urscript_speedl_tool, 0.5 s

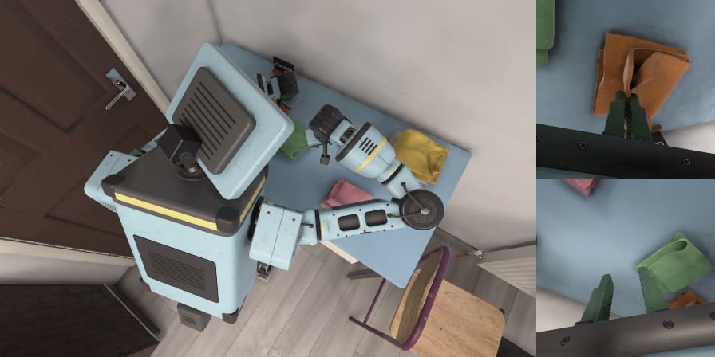R 111 769 444, 8 96 26, -98 12 -13, 34. L -38 869 711, -17 90 40, -75 -38 54, 5. Base. Camera 1746, -10 92 38, 99 10 0

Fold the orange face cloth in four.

speedl(in_tool([0.000, 0.000, 0.000, 0.00, 0.00, 0.00]), a=5) # right
rq_move(177) # right
speedl(in_tool([0.001, -0.009, -0.002, 0.06, -0.03, -0.03]), a=5) # left
rq_move(241) # left
set_base([0.000, 0.000, 0.000])
